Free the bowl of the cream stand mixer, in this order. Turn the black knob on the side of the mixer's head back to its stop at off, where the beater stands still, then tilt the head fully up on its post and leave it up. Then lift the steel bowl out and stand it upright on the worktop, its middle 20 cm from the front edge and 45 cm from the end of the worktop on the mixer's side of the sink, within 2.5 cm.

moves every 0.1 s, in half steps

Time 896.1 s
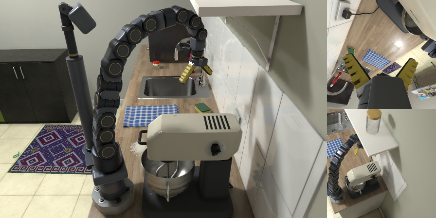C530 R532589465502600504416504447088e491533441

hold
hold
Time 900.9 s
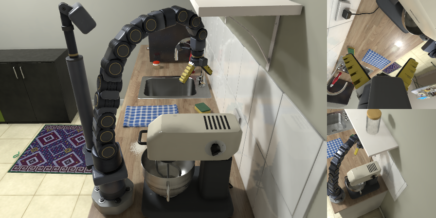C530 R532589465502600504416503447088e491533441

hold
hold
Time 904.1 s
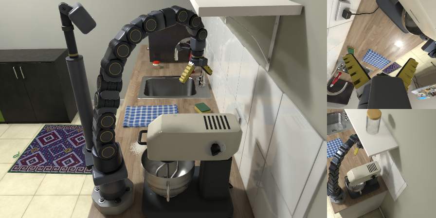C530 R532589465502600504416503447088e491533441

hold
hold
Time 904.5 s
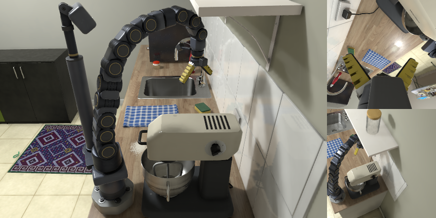C530 R532589465502600504416503447088e491533441

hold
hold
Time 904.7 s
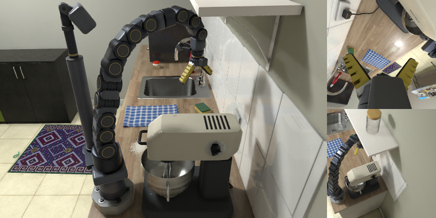C530 R532589465502600504416503447088e491533441

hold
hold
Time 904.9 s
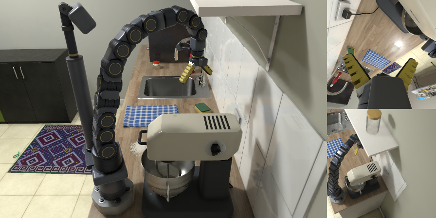C530 R532589465502600504416503447088e491533441

R500500490503498500500
R502502478505494497496
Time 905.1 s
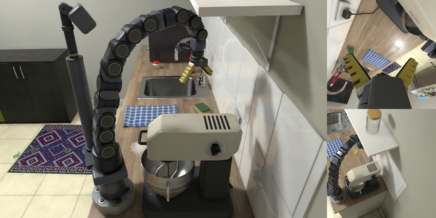C530 R532589464502600505416504446088e490533440

R504504460509490495500
R506506441515486491493
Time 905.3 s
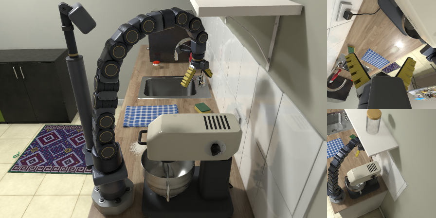C530 R533590459504599510419509442081e489532436

R505510422519480489500
R506510411523476487495
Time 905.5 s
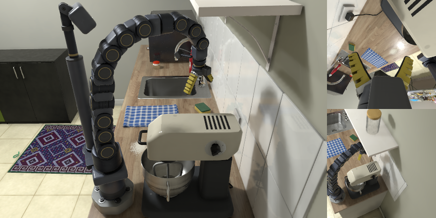C530 R533591450507598518424517437077e488531426

R506510405522476485500
R507510404522476482493
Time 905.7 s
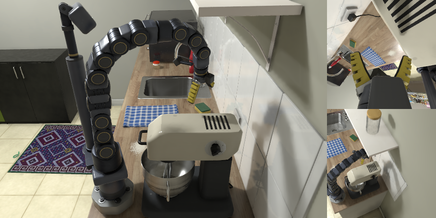C530 R534592440511596527432527432072e486532413

R505512402522476482500
R507512404522478482494
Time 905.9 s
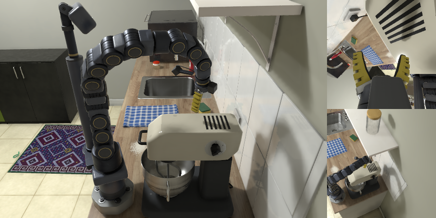C530 R535594429514592536440537429067e484536400

R505510402522478479500
R505510402520478478494
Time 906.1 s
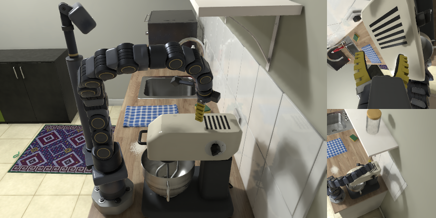C530 R536595419518587545450548428062e482541388

R507512404520478478500
R507512404519478476493
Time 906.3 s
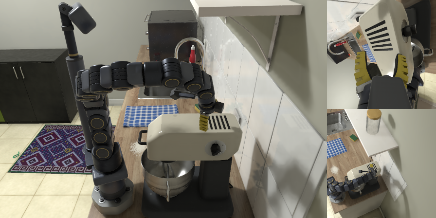C530 R536596409521582553460557428057e479547378

R508514409517480475500e486552433
R506518418518480474494e492542448
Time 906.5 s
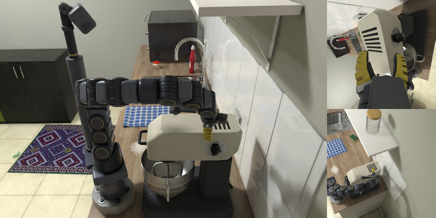C530 R537598399524576561471565430052e478553370

R504520430518482474500e496540456
R503522441518482474495e500540462
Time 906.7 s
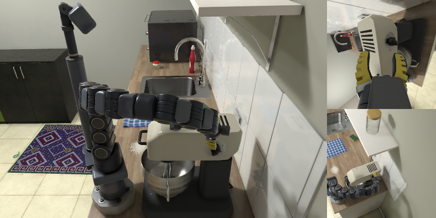C530 R537600392527569568482573433049e477557365

R503526454518484471500e502540466
R503530467516484470495e503540470
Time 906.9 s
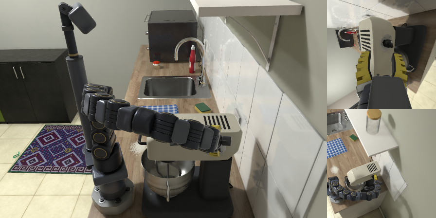C530 R538603387530561574494578438045e477562361

R503532477516486470500e505540474
R501532486516486470495e504540475
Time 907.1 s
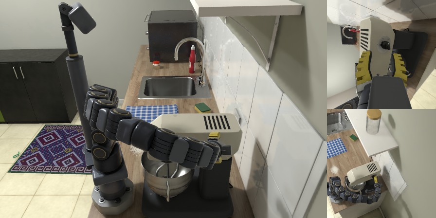C530 R538607385532552579507582443042e478566358

R501538496516488470500e506540477
R500538503516488467495e507542478
